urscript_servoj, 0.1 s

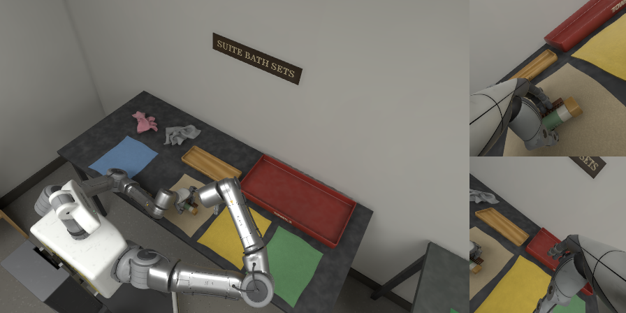R joints 59 87 -22 124 -96 91 -128, 479 -295 330, 0 0 -100, 100 0 0, 104, tips 9 -10 133, 25 112 135, 7 113 135, -11 113 131. L joints 49 19 -72 120 13 -106 88, 514 -57 25, 4 -1 -100, -100 4 -4, 44, tips 14 -21 134, 26 -81 135, 7 -81 135, -11 -43 71. Torso joints 670. Base. Camera -98 -641 1433, 56 30 -77, 53 -85 6
servoj([1.0286, 1.5178, -0.3921, 2.1670, -1.6712, 1.5888, -2.2379]) # right
rq_move(0) # right
set_thumb([0.009, -0.010, 0.133]) # right
set_index([0.025, 0.112, 0.135]) # right
set_middle([0.007, 0.113, 0.135]) # right
set_ring([-0.011, 0.113, 0.131]) # right
servoj([0.8546, 0.3260, -1.2652, 2.0880, 0.2244, -1.8463, 1.5370]) # left
rq_move(146) # left
set_thumb([0.014, -0.021, 0.134]) # left
set_index([0.026, -0.081, 0.135]) # left
set_middle([0.007, -0.081, 0.135]) # left
set_ring([-0.011, -0.043, 0.071]) # left
set_torso([0.670])
set_base([0.000, 0.000, 0.0000])

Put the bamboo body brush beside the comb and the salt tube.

servoj([0.8591, 0.3256, -1.2564, 2.0958, 0.2315, -1.8565, 1.5334]) # left
rq_move(128) # left
set_thumb([0.013, -0.017, 0.134]) # left
set_index([0.026, -0.085, 0.135]) # left
set_middle([0.007, -0.085, 0.135]) # left
set_ring([-0.011, -0.043, 0.070]) # left
set_base([0.000, 0.000, 0.0001])
